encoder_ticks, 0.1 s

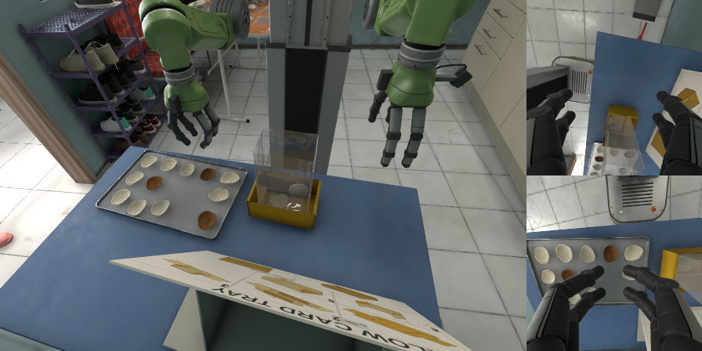R joints 0 -36 54 93 123 145 35, 368 -199 157, 0 0 -100, 5 100 0, 26, tips 19 -21 147, 18 21 147, -18 21 147, -18 -21 147. L joints 6 -47 74 89 114 155 -63, 356 226 217, 0 0 -100, 99 15 0, 120, tips 19 68 146, 18 -68 147, -18 -68 147, -18 68 146. Torso joints 809. Base. Camera 814 107 555, -65 -21 -73, -26 97 -5
2050,1641,2664,3107,3442,3692,2447,26,19,-21,147,18,21,147,-18,21,147,-18,-21,147,2117,1509,2893,3059,3344,3812,1327,120,19,68,146,18,-68,147,-18,-68,147,-18,68,146,809,0,0,2048

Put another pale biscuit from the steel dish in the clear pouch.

2114,1662,2592,3117,3503,3611,2451,31,19,-25,147,18,25,147,-18,25,147,-18,-25,147,2116,1509,2894,3058,3344,3812,1327,120,19,68,146,18,-67,147,-18,-68,146,-18,68,146,809,0,0,2048
